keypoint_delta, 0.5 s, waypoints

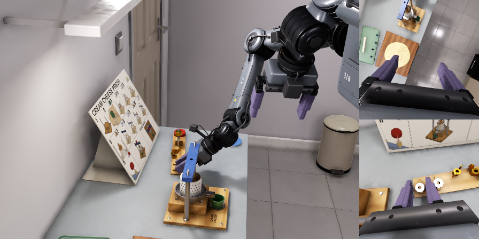R 24 876 1416, -76 65 4, 4 0 100, 31. L 222 403 888, -6 94 35, 100 4 5, 94. Base. Camera 907, 1 44 90, 100 -3 0

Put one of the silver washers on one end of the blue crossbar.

R500500499501500516500500488 L500499501 B500500500
